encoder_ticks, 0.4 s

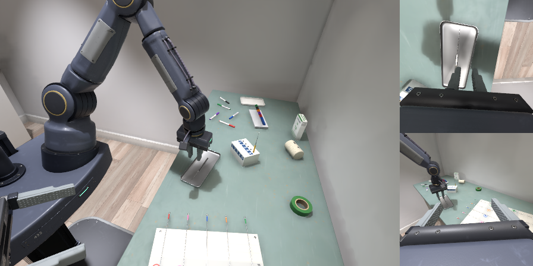R joints 10 7 -2 145 102 53 17, 375 -82 1061, 58 79 -19, 81 -59 2, 110. L joints 11 31 -2 109 -43 43 108, 422 330 859, -2 16 -99, -100 5 2, 24. Torso joints 508. Camera 607 -174 1355, -26 76 -59, 93 35 5
2165,2125,2028,3699,3212,2657,2240,110,2172,2397,2026,3292,1558,2533,3272,24,508

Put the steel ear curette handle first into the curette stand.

2165,2124,2028,3699,3211,2657,2240,110,2105,2426,1999,3273,1486,2539,3328,24,508
